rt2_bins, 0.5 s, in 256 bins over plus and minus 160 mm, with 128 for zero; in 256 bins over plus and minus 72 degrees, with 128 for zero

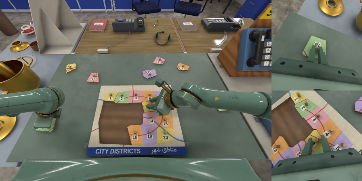R 386 -73 33, 26 51 -82, 89 -45 0, 29. L 303 403 29, -10 56 -82, 99 17 0, 11. Base. Head 0 57. Camera 161 0 500, 54 0 -84, 0 -100 0

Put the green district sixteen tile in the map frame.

0 128 127 141 128 128 128 188 128 128 140 128 128 128 254 128 128 128 128 128
